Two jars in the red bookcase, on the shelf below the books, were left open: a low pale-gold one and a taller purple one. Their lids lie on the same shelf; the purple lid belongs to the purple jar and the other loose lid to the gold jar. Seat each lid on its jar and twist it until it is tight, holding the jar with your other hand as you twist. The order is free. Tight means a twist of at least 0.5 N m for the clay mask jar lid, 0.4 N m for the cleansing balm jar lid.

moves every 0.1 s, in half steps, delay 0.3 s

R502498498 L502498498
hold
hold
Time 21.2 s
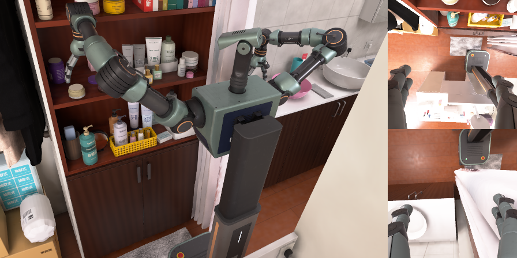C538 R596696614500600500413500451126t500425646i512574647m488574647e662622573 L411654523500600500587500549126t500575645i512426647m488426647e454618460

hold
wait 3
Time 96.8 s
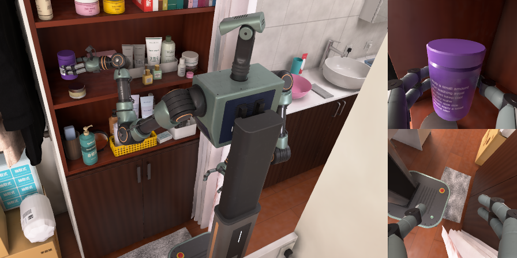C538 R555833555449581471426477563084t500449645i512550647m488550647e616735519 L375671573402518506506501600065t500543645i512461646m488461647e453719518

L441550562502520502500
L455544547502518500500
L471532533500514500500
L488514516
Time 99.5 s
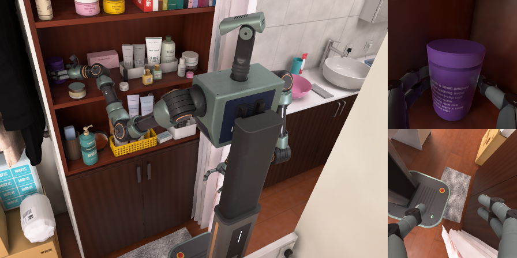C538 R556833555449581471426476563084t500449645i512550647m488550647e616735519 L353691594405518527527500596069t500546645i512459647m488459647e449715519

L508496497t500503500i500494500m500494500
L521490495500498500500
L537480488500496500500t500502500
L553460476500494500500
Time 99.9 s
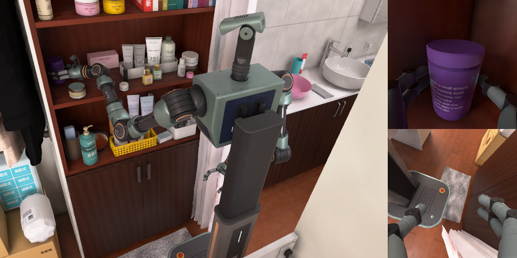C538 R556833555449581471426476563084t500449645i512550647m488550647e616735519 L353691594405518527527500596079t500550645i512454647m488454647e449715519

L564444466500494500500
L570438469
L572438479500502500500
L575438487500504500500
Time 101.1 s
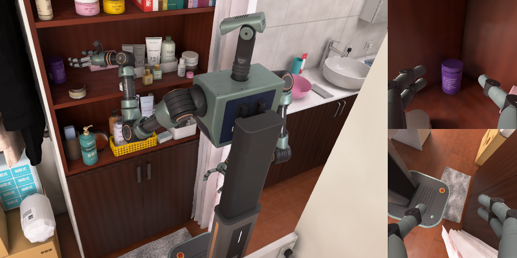C538 R556833555449581471426476563084t500449645i512550647m488550647e616735519 L384667585405517527527500596086t500552645i512449647m488449647e456719523

hold
hold
hold
hold
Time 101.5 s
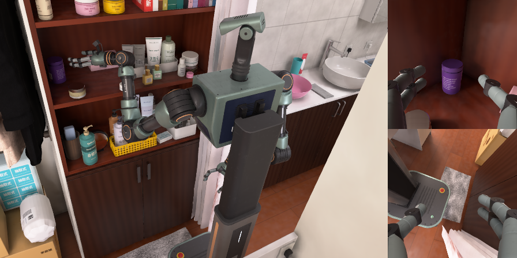C538 R556833555449581471426476563084t500449645i512550647m488550647e616735519 L384667585405517527527500596086t500552645i512449647m488449647e456719523

hold
hold
hold
hold
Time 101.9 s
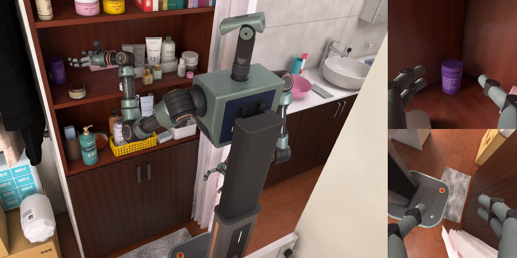C538 R556833555449581471426476563084t500449645i512550647m488550647e616735519 L384667585405517527527500596086t500552645i512449647m488449647e456719523

hold
hold
hold
hold
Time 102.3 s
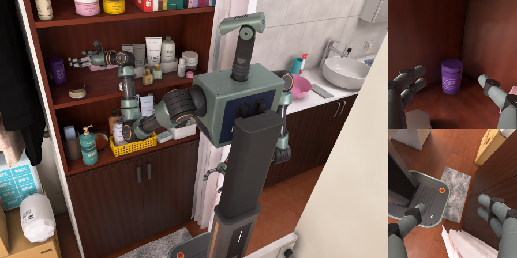C538 R556833555449581471426476563084t500449645i512550647m488550647e616735519 L384667585405517527527500596086t500552645i512449647m488449647e456719523

done
